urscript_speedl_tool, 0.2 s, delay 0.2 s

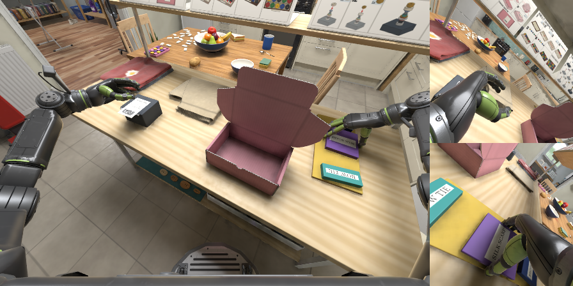R 495 479 416, -3 100 2, -90 -3 44, 96, tips 16 -16 121, 21 104 125, 4 103 126, -13 102 122, -28 100 105. L -283 318 501, 99 17 -2, -2 0 -100, 42, tips 15 -18 124, 24 -75 125, 6 -76 125, -10 -40 66, -22 -39 59. Base. Head 0 50. Camera 1303, 0 77 64, 100 0 0

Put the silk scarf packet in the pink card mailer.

speedl(in_tool([0.079, 0.007, -0.133, 0.00, 0.00, 0.00]), a=5) # right
rq_move(17) # right
set_thumb([0.000, 0.000, 0.000]) # right
set_index([0.000, 0.000, 0.000]) # right
set_middle([0.000, 0.000, 0.000]) # right
set_ring([0.000, 0.000, 0.000]) # right
set_little([0.000, 0.000, 0.000]) # right
speedl(in_tool([0.000, 0.000, 0.000, 0.00, 0.00, 0.00]), a=5) # left
rq_move(143) # left
set_thumb([0.000, 0.000, 0.000]) # left
set_index([0.000, 0.000, 0.000]) # left
set_middle([0.000, 0.000, 0.000]) # left
set_ring([0.000, 0.000, 0.000]) # left
set_little([0.000, 0.000, 0.000]) # left
set_base([0.000, 0.000, 0.00])
set_head([0.00, 0.00])
